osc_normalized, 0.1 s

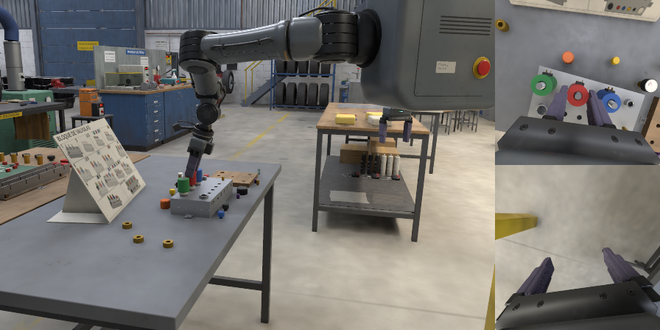R 518 -289 205, 0 0 -100, 0 100 0, 94. L 525 489 121, 12 27 -96, 91 -42 0, 38. Base. Camera -891 730 485, 93 -29 -23, -29 -96 2

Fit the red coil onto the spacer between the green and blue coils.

[0.000, 0.000, 0.000, 0.000, 0.000, 0.000, -1.00, 0.002, 0.001, -0.015, 0.000, 0.000, 0.000, 0.31, 0.000, 0.000, 0.000]
